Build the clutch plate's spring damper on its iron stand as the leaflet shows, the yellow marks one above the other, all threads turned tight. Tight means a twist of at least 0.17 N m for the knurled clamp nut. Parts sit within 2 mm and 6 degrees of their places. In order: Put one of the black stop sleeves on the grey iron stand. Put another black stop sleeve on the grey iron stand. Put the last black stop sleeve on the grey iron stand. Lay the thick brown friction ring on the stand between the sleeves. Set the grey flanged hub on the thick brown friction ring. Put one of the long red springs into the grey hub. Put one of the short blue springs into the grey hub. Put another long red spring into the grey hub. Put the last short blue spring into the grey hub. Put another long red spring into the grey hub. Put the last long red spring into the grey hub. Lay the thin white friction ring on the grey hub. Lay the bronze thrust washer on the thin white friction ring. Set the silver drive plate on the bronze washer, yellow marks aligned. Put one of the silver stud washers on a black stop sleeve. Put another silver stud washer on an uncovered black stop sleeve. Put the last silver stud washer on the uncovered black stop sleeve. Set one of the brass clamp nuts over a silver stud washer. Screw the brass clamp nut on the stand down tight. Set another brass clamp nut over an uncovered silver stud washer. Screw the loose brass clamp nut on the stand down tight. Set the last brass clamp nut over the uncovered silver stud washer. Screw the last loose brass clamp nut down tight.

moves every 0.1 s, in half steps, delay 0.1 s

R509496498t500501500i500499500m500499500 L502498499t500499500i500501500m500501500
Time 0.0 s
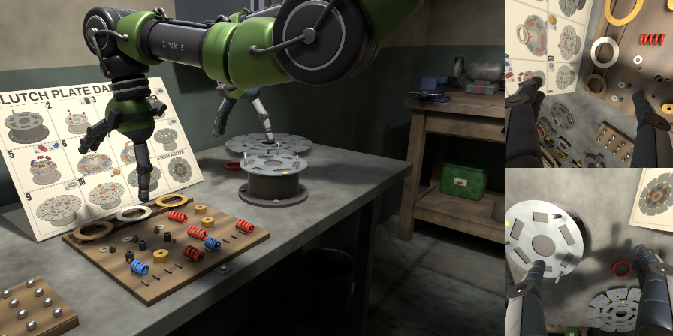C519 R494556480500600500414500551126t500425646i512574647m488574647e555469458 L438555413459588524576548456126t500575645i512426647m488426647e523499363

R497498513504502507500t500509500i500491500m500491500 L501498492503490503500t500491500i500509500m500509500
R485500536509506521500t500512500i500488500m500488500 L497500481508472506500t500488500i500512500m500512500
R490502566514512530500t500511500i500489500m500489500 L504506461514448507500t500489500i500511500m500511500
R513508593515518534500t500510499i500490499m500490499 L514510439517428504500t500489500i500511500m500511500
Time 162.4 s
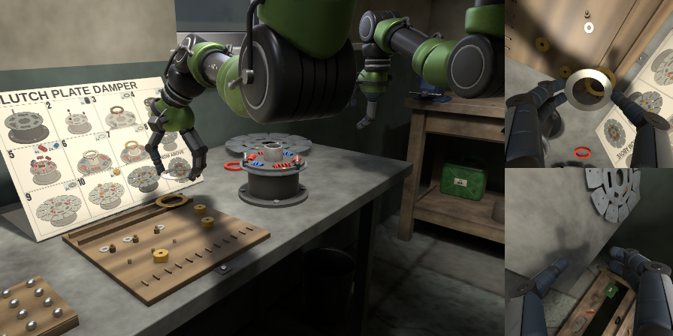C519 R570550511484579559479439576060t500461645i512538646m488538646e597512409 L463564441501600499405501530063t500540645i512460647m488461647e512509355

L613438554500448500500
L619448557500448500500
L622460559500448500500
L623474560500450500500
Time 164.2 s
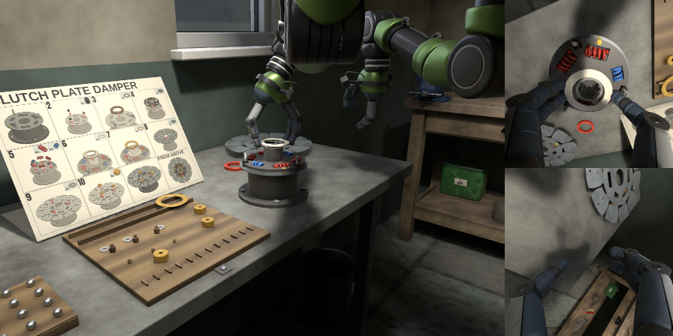C519 R570550511484579559479439576060t500461645i512538646m488538646e597512409 L512556466500600500409500458063t500540645i512460647m488461647e524496387

L498528496
L498530496
L500528497
L500522497
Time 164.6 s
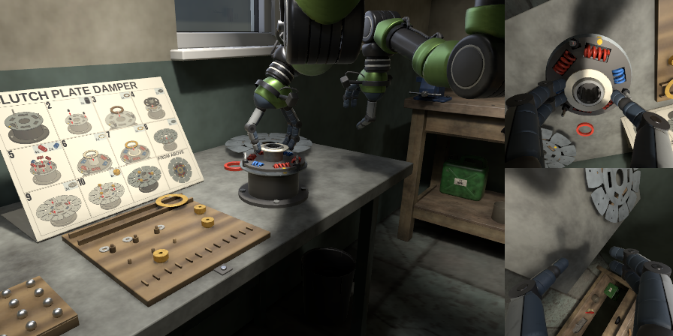C519 R570550511484579559479439576060t500461645i512538646m488538646e597512409 L512560466500600500409500458063t500540645i512460647m488461647e524496387

L500514497
hold
L500502497
hold
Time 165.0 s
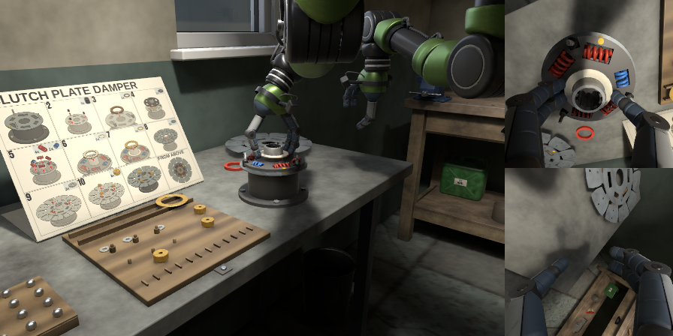C519 R570550511484579559479439576060t500461645i512538646m488538646e597512409 L512563466500600500409500458063t500540645i512460647m488461647e524496387

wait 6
Lt500497500i500502500m500502500
Lt500499500i500501500m500501500
Lt500502500i500498500m500498500
Lt500503500i500497500m500497500
Lt500504500i500496500m500496500
hold
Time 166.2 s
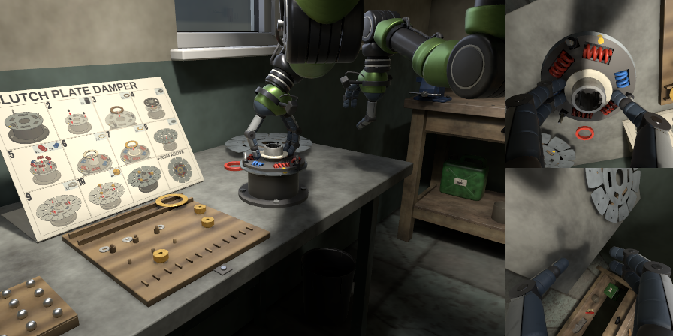C519 R570550511484579559479439576060t500461645i512538646m488538646e597512409 L512563466500600500409500458066t500542645i512458647m488459647e524496387

Li500499500
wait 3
L498486496
L498464496
L489442491500504500500
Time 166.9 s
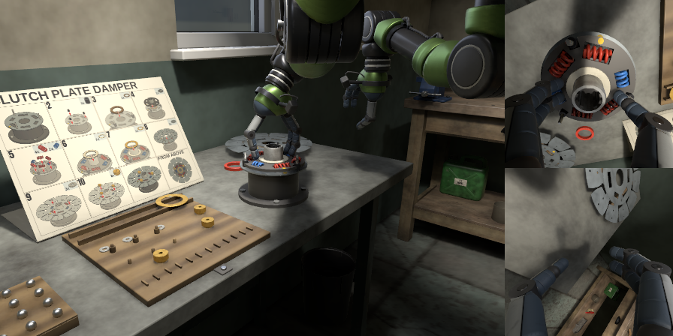C519 R570550511484579559479439576060t500461645i512538646m488538646e597512409 L512562466500600500409500458072t500545645i512456647m488456647e524496387

L473430486500510500500
L443440475500522500500
L410466461500532500500
L384490453500540500500
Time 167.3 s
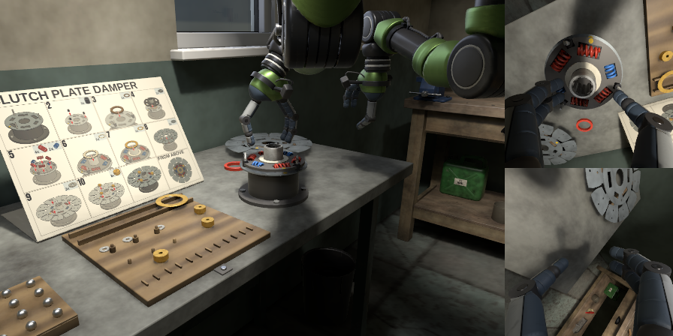C519 R570550511484579559479439576060t500461645i512538646m488538646e597512409 L508553464500600500407500462072t500545645i512456647m488456647e523498384

L372506446500546500500
L369518446499548502500
L372530446499548502500
L379548449500548503500
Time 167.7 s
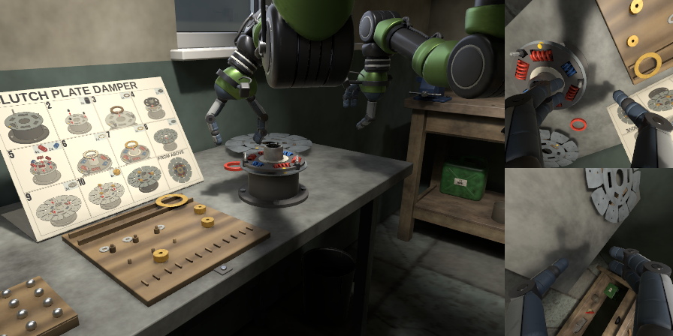C519 R570550511484579559479439576060t500461645i512538646m488538646e597512409 L489553457501600500401501485072t500545645i512456647m488456647e517503374

L387568453502548501500
L394582456502548501500
L400590458502546501500
L410586461502542501500
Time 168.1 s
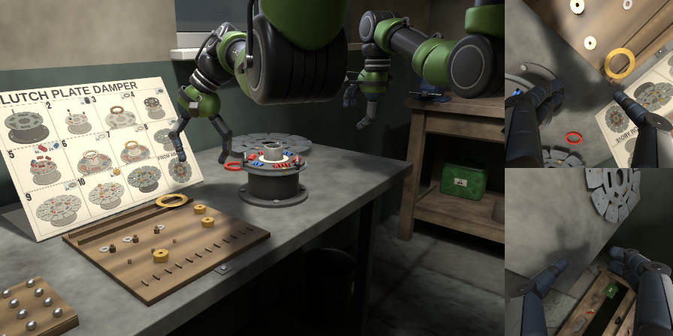C519 R570550511484579559479439576060t500461645i512538646m488538646e597512409 L470562450501600500401501512072t500545645i512456647m488456647e512506365

L425574468502536501500
L445554476502526501500
L468532485502516501500
L485516490
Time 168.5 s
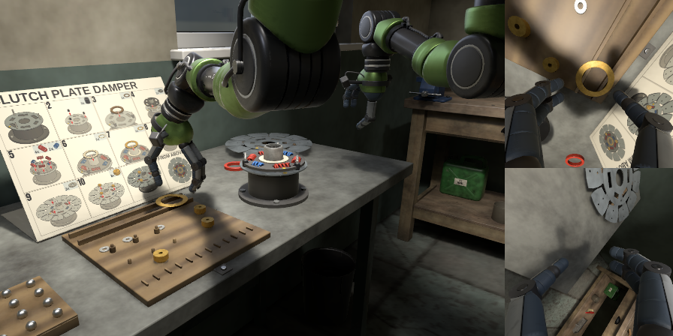C519 R570550511484579559479439576060t500461645i512538646m488538646e597512409 L457575445501600500405501532072t500545645i512456647m488456647e509507361

hold
hold
hold
hold
